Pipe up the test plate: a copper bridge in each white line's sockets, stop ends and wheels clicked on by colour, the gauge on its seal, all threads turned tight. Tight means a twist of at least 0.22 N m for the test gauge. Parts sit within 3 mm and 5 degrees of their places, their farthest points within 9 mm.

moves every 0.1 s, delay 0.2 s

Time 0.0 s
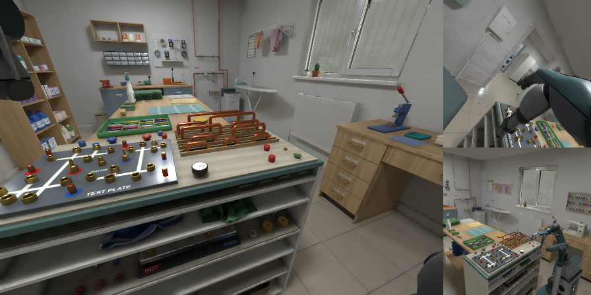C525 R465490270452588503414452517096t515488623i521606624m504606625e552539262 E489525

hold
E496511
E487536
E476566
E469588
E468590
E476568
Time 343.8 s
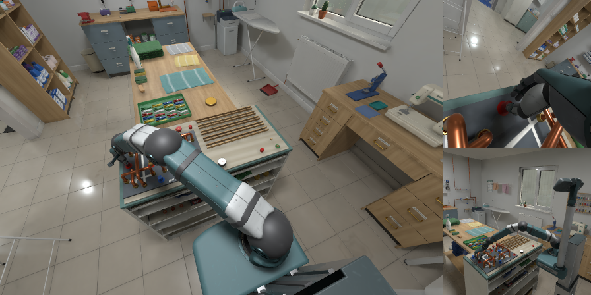C551 R374679375501600500417501556020t518529625i524564626m507564625e463582319 E479551

R500494500
Rt499503499
hold
Rt500501500
R500499500
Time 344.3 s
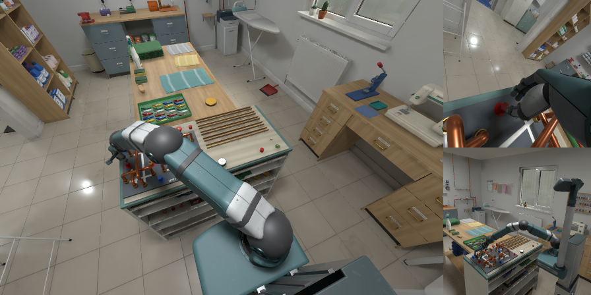C551 R374675375500600500417500556022t515528624i524565626m507564625e464579319 E479551

R500493500
R501484501
R505472504500501500500
R511463511500503500500t500495500i500506500m500506500
R523462523500505500500
R535469535500508500500
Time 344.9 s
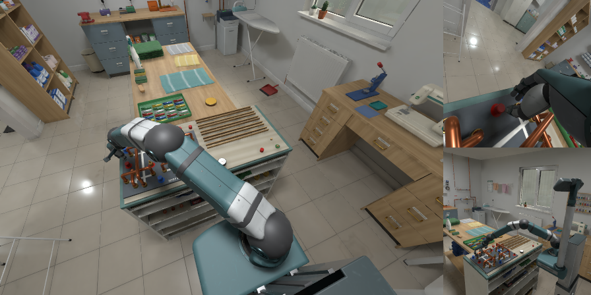C551 R374670376500600500417500556021t515529625i524565626m507564625e466576318 E479551

R543482543500509500500t500498500
R546493547500510500500
R547501548500510500500
R548505549500511500500
R548507549500511500500
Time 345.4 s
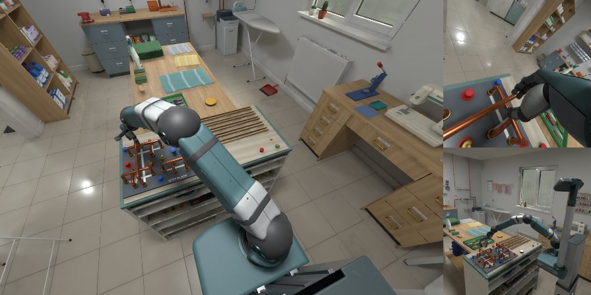C551 R393655394500600500426500567032t515524625i524571626m507570625e476566323 E479551

R548507549500510499500
R548506548500510499500
R549506548500510500500
R549507548500510500500
R548509548500510500500
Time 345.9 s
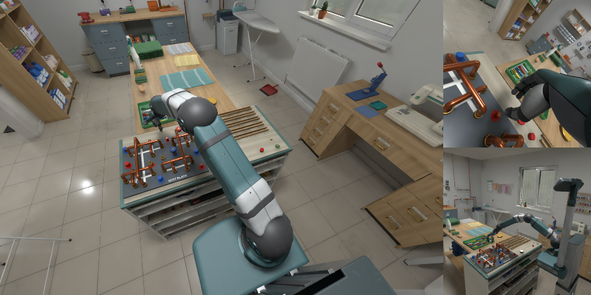C551 R418658419500600500441500580032t515524625i524571626m507570625e486568333 E479551

R547515546500510500500
R543523543501509500500
R535531535501507500500
R526535525501504500500
R515531514501502500500
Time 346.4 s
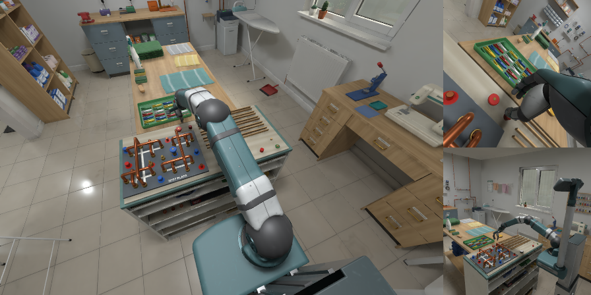C551 R442665443500600499456501590032t515524625i524571626m507570625e494579345 E479551

R507523506
R502513502
R501507500500500500500
hold
hold
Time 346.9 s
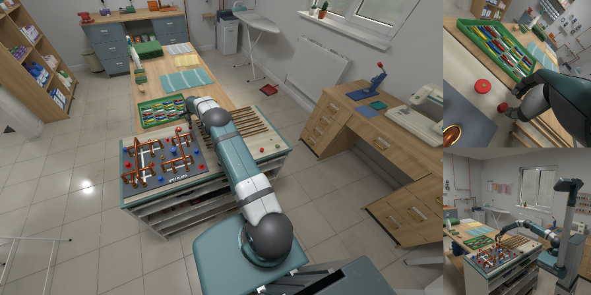C551 R450679450500600500460500592032t515524625i524571626m507570625e497590351 E479551

hold
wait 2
R500504499
R500508499
R500512499
R500513499t500506500i500494500m500495500
